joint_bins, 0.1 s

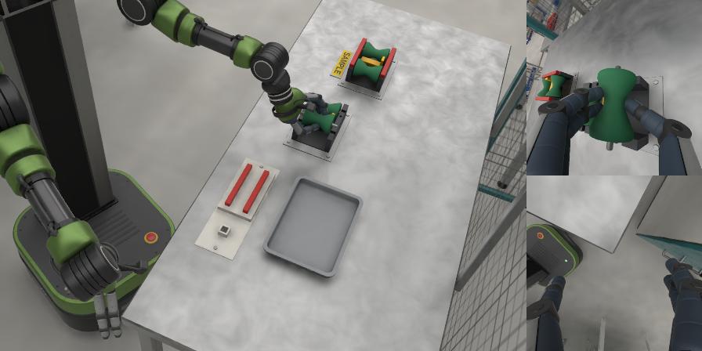R joints 4 33 48 20 -114 30, 596 -222 94, 4 1 -100, 84 -54 3, 126, tips 0 -75 146, 12 74 147, -12 74 147. L joints 22 -3 92 5 -61 69, 506 467 99, 31 71 -63, 35 -70 -62, 24, tips 0 20 144, 12 -21 146, -12 -21 146. Torso joints 816. Base. Camera 1127 -413 1173, -41 47 -78, 67 74 9

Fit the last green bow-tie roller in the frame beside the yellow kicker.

128 128 128 128 128 128 255 128 128 128 128 128 128 128 128 128 127 128 127 125 130 131 19 128 128 128 128 128 128 128 128 128 128 128 128 128
